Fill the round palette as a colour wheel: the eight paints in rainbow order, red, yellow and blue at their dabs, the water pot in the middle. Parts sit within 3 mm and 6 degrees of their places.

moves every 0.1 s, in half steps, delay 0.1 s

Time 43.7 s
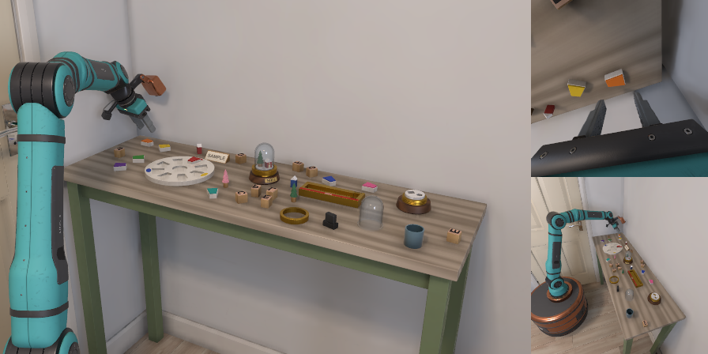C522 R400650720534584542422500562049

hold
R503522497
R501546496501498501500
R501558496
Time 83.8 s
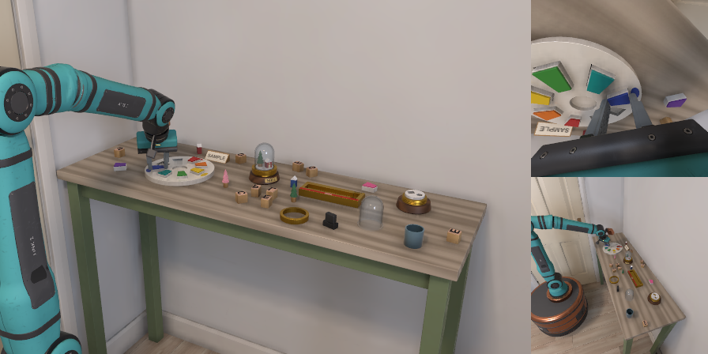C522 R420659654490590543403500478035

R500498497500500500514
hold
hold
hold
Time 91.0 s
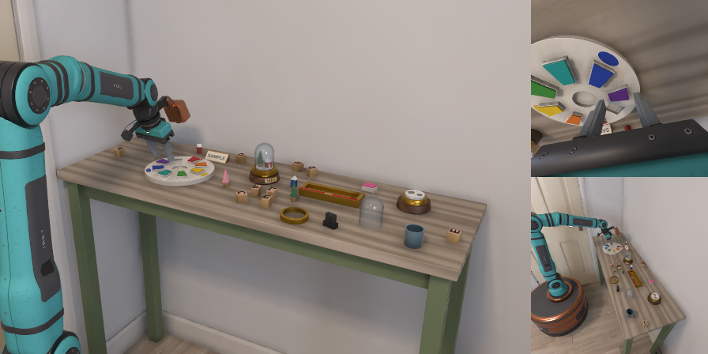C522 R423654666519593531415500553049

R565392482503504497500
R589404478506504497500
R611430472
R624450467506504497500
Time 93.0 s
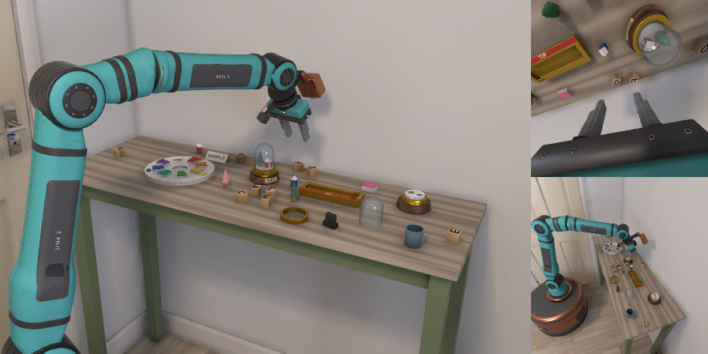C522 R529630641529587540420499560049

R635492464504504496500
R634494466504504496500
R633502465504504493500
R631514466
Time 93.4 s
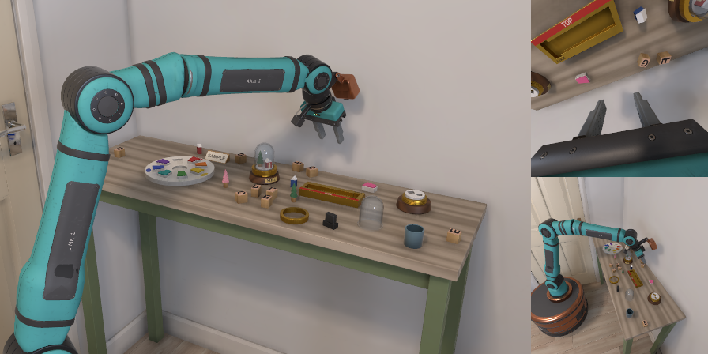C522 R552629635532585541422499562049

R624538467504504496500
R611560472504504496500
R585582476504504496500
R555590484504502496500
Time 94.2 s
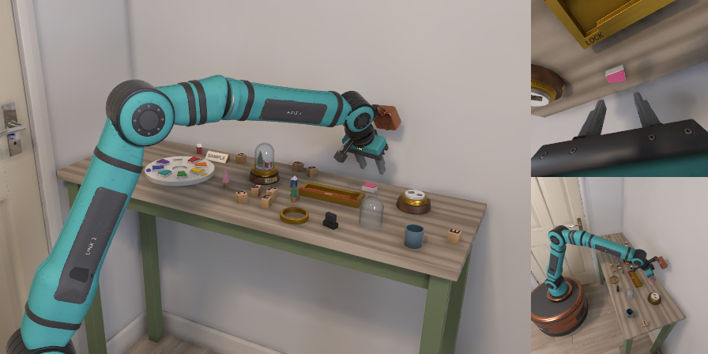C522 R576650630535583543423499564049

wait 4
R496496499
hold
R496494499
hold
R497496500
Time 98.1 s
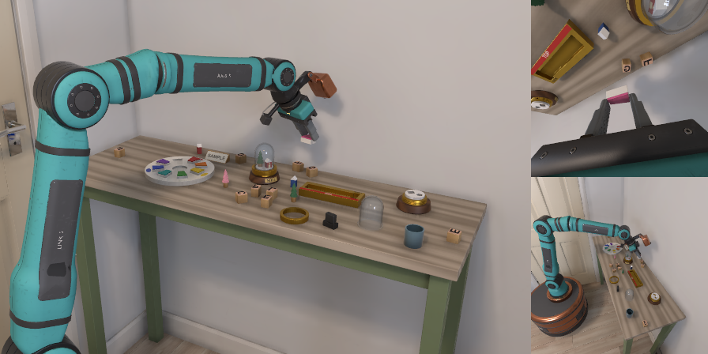C522 R527629645545583534440500580035

R363492540500516500500
R365490541500516500500
R365492541499516501500
R365492541499514501500
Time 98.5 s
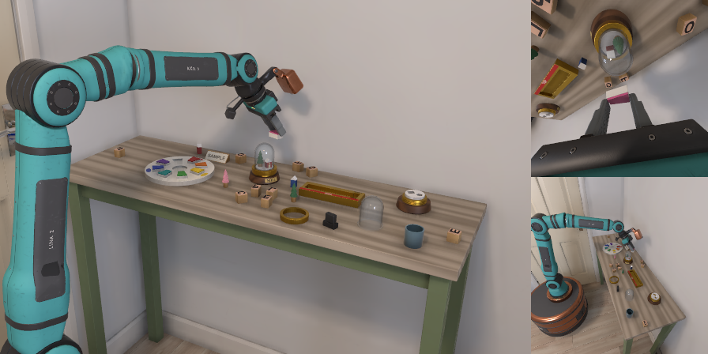C522 R504628651548583529448500585035

R365492541500514500500
R365490541500514500500
R365492541501516501500
R365492541501516501500
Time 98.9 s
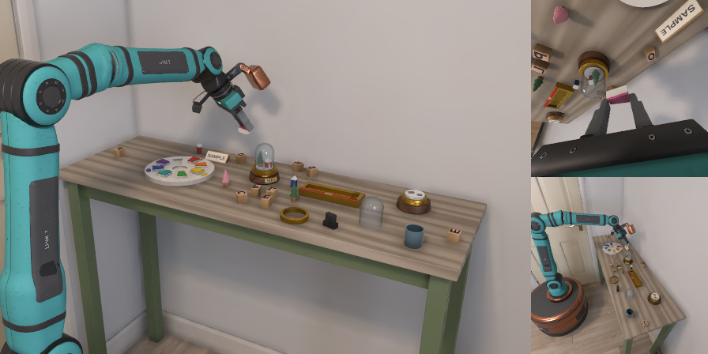C522 R481627658551583525455500589035

R365492541501516501500
R366494540499514501500
R366500540499514501500
R369516540499514501500
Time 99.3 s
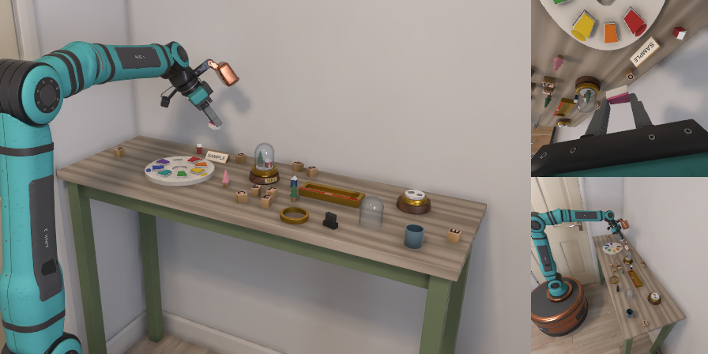C522 R462627664552583521463500593035

R373536538501516501500
R389564534501516501500
R408588528500514500500
R434604519499512501500
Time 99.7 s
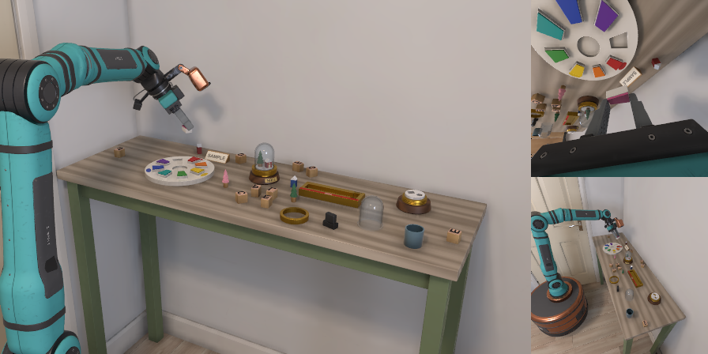C522 R439636671554583516472500596035

R458604512499510501500
R477584503501508501500
R492562500
R496532499
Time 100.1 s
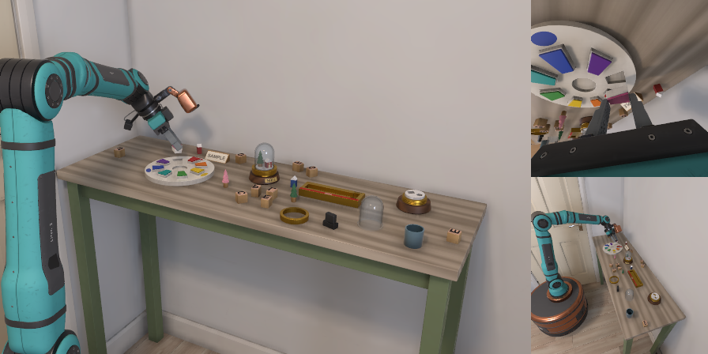C522 R434651673555583513477500597035

R500514497
hold
hold
hold
hold
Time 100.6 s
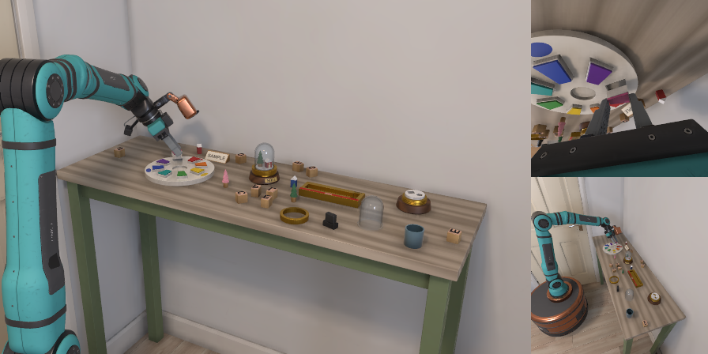C522 R434653673555583513477500597035

hold
hold
R503498497
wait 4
R500504497
R500512497
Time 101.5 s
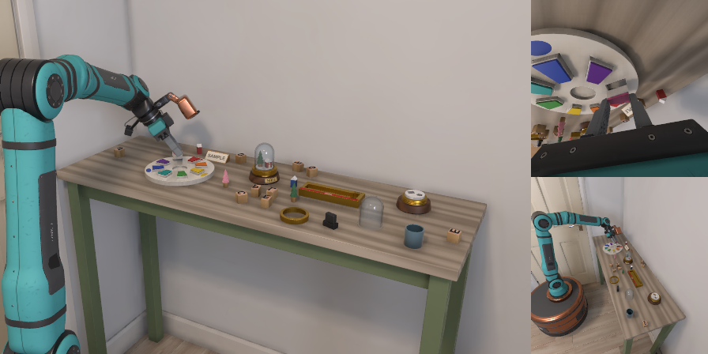C522 R434654673555583513477500597035

R500516497
R500516497
R500516497
R500516497
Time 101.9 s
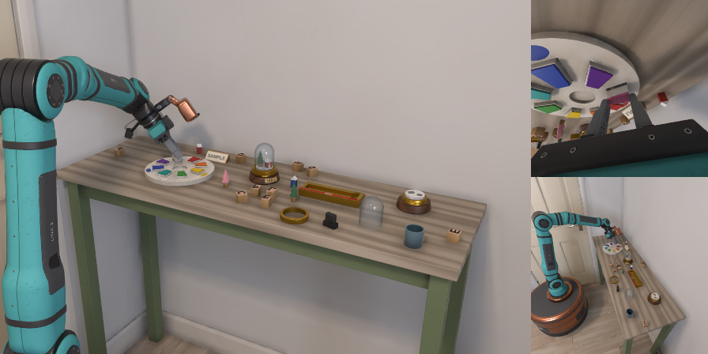C522 R434656673555583513477500597035

hold
hold
hold
hold
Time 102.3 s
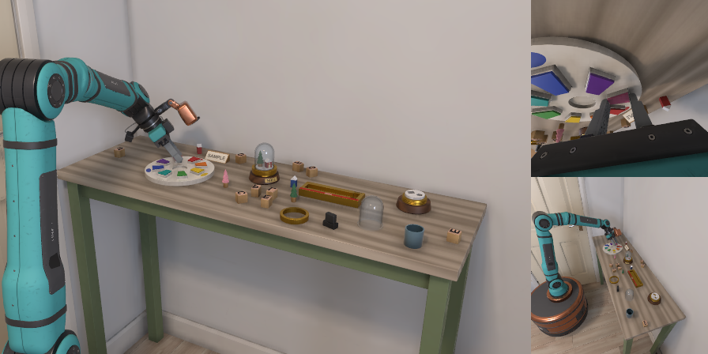C522 R434658673555583513477500597035

R500498500500500500522
hold
hold
R500498497
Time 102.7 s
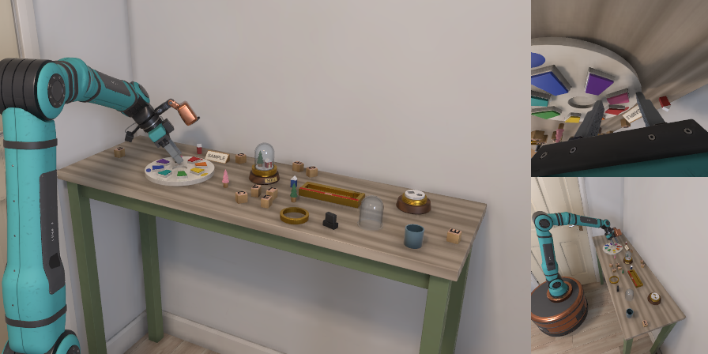C522 R434659673555583513477500597057

R500486497
R500464497
R508432491
R521404481500500503500
R542394463
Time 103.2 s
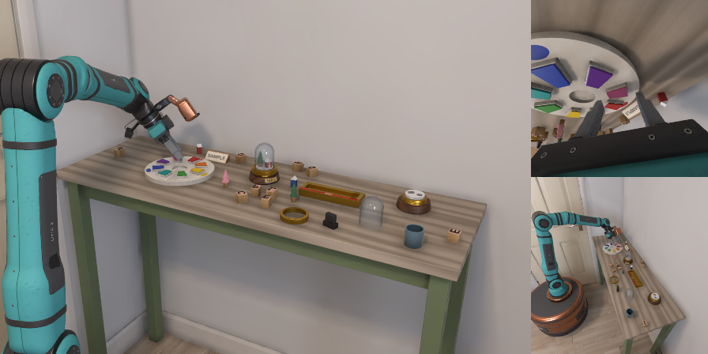C522 R434652672555583513477500597057

R564402446499502504500
R584424431
R595448420
R602470415500500503500
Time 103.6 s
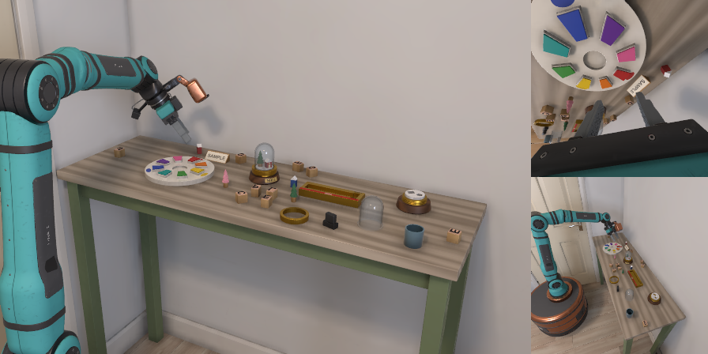C522 R445637664553584512478500598057

R606484411500500503500
R608492410499500504500
R608496410
R606496411499502501500
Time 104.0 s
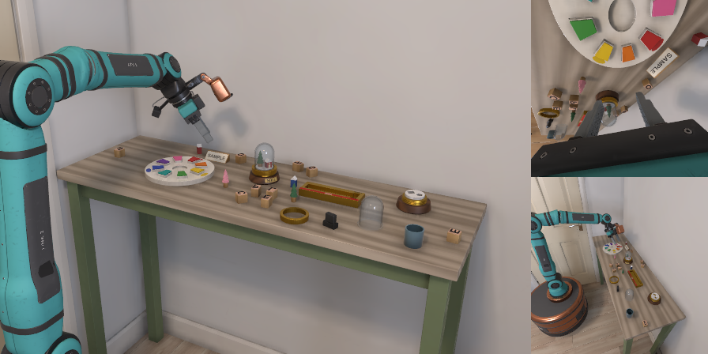C522 R464634649551585512478500597057

R606498411499502501500
R605496410
R605496410500502503500
R605496410
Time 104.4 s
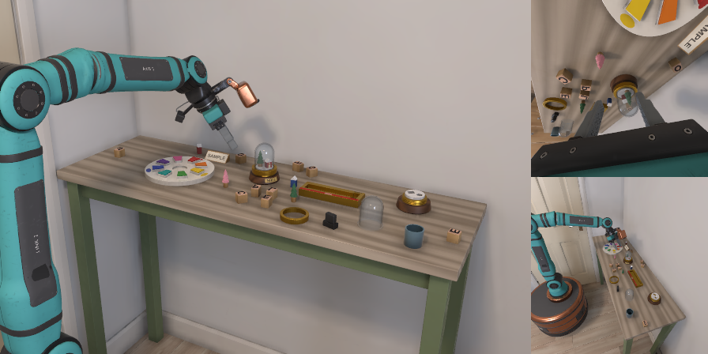C522 R480634637549586511478500598057

R606498411499500501500
R606498411499500501500
R606498411497500503500
R606496411
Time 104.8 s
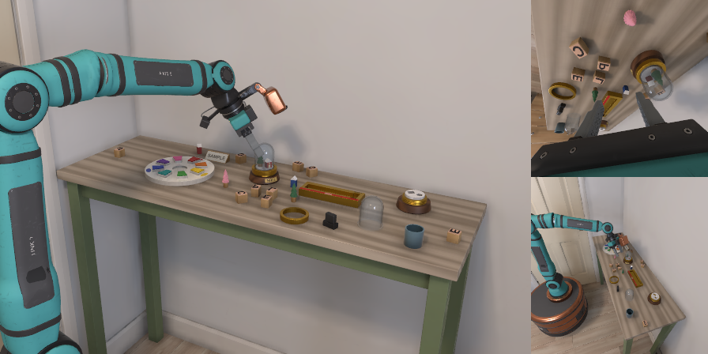C522 R500634620548587511478500598057

R606498411499502501500
R605498413500502503500
R605498413
R605496413499502501500
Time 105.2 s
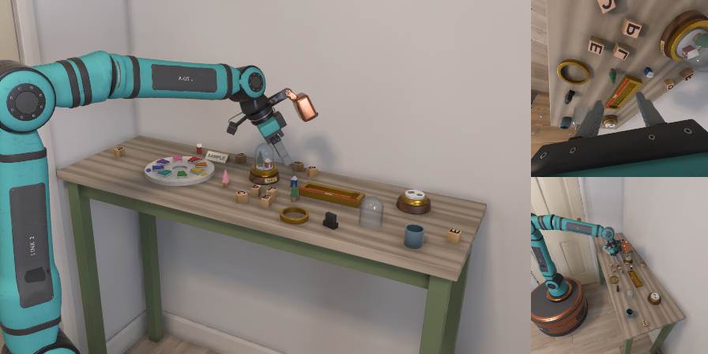C522 R519634606546588510479499598057

R606496411499502501500
R604496411497502503500
R605496410
R605498413499500501500
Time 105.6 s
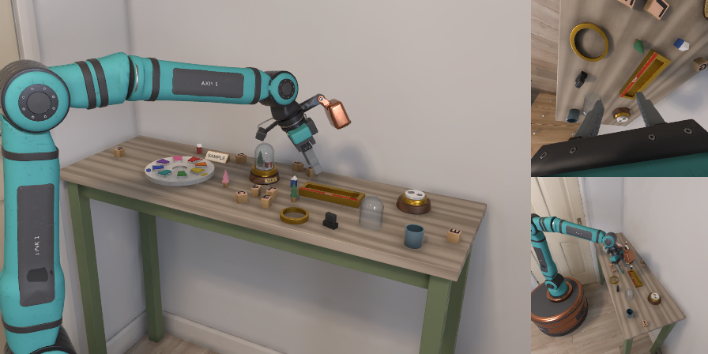C522 R535634593544589510480500598057

R605496413499500501500
R605496413500500503500
R604496411
R605498410499502501500
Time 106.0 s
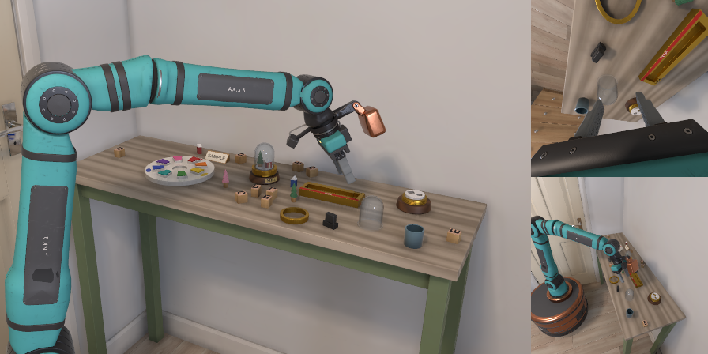C522 R555634577542590509480499598057

R605500410499502501500
R605506413497502503500
R605514413
R597528418
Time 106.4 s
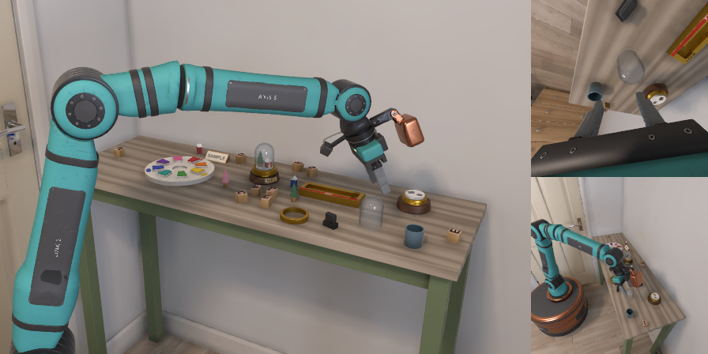C522 R574635562541591508480500598057

R583542430499500501500
R560550447
R535548467
R515536484500502500500
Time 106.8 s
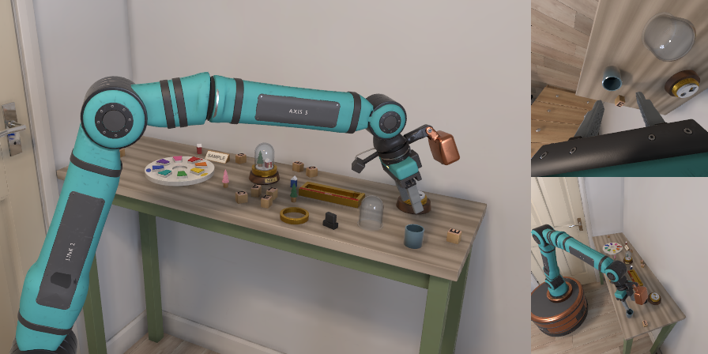C522 R587643551539592508480500598057

hold
hold
hold
hold
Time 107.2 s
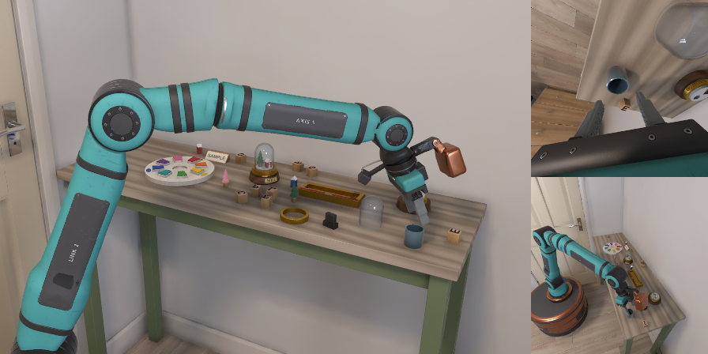C522 R589646550539592507481500598057

hold
R496498499
hold
hold
R496496499
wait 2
R497514500
R497534500
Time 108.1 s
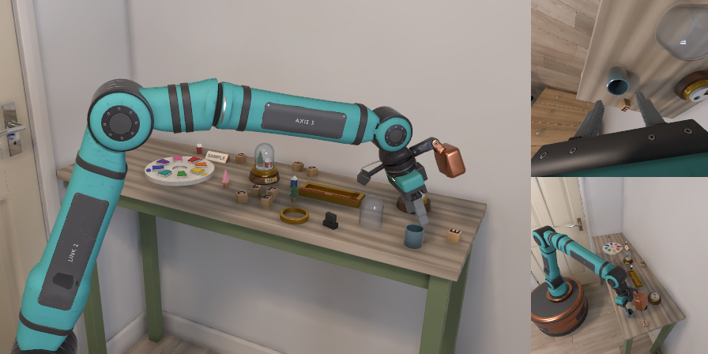C522 R588647550539592507481500598057

R497554500
R497560500
R497554500
R497542500
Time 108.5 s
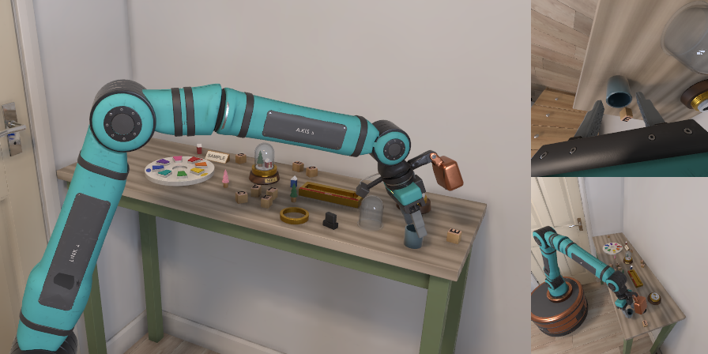C522 R588655550539592507481500598057

R496526499
hold
hold
hold
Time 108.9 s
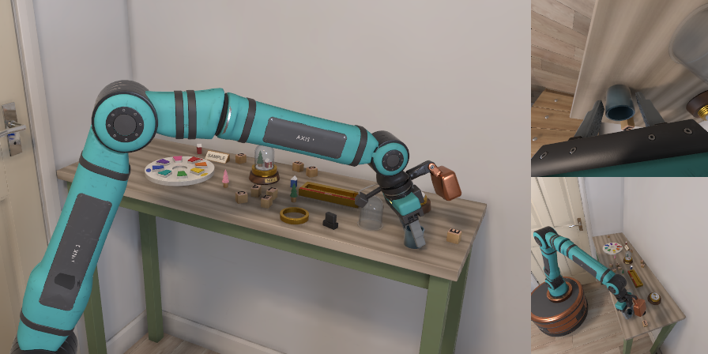C522 R588660550539592507481500598057

R499496499
hold
hold
R499496499500500500479
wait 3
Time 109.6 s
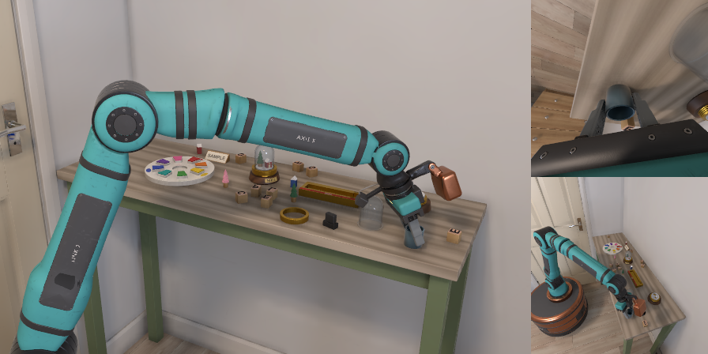C522 R588660550539592507481500598043

R497494500
R497474500
R496448501500498500504
R489412506500496500500
R478386512501492499500
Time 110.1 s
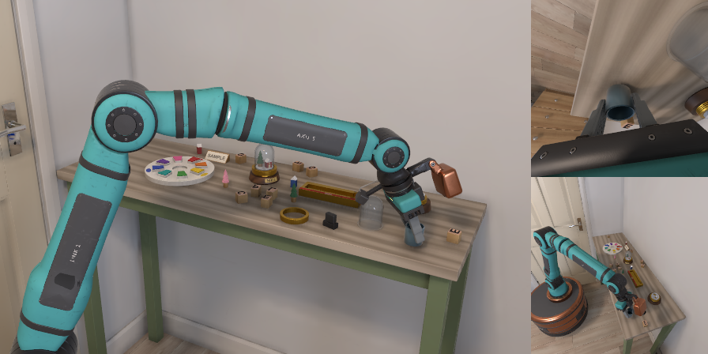C522 R588656550539592508481500598043

R455382529501488499500
R433392546501486499500
R410422563500484500500
R396448572500482500500
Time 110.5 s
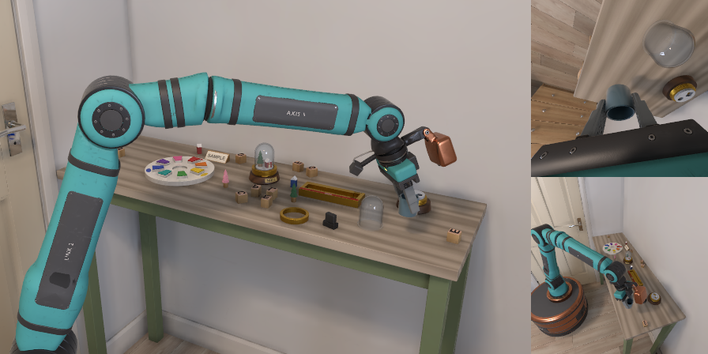C522 R580637555539591510474500597043

R388474578500482500500
R385488581500482500500
R384498582501482501500
R384502582501482501500
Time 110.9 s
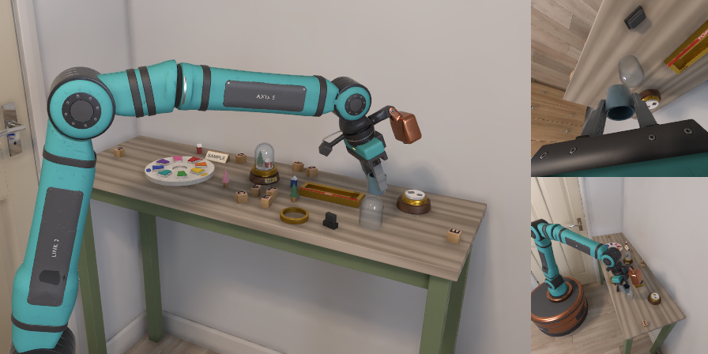C522 R562633569538591514464501593043

R382504581501482501500
R381504582500484500500
R382504581500484500500
R384506582501482501500
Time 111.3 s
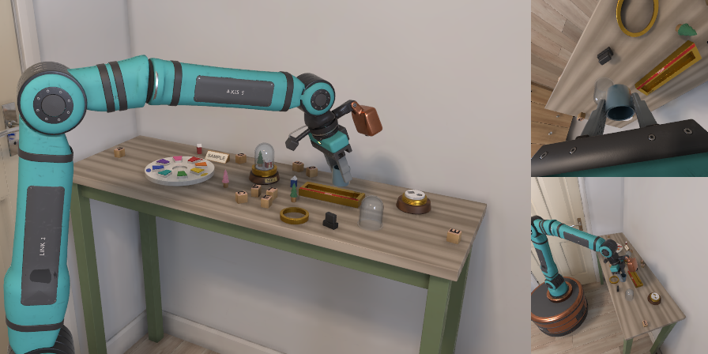C522 R543634582536591518455501589043

R384504582501482501500
R384504582501482501500
R384504582500482500500
R384504582501482501500
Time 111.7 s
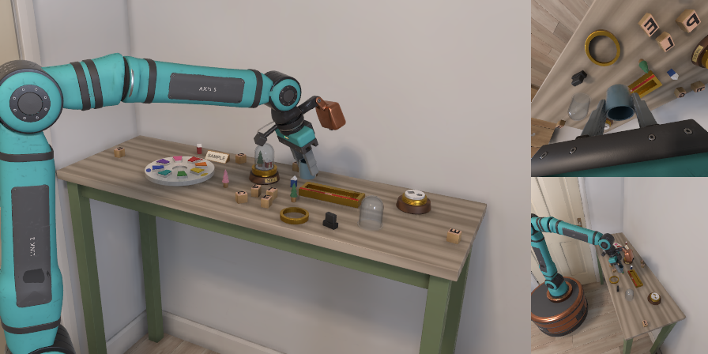C522 R523635596534592521446501584043

R384506582501482501500
R381504582501484501500
R382504583501484501500
R382504583501482501500
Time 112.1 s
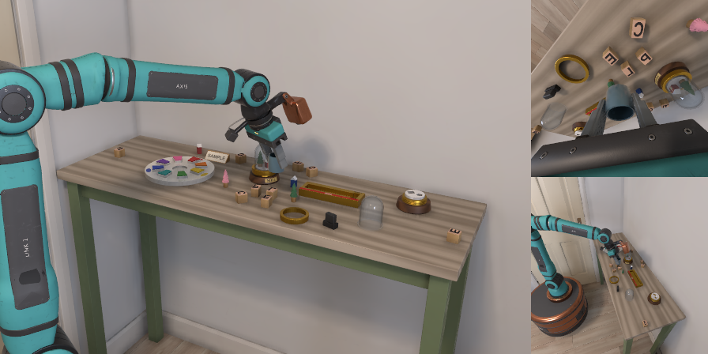C522 R504637610532592525438501579043

R384506582501482501500
R384506582500482500500
R384504582500482500500
R382504583501482501500
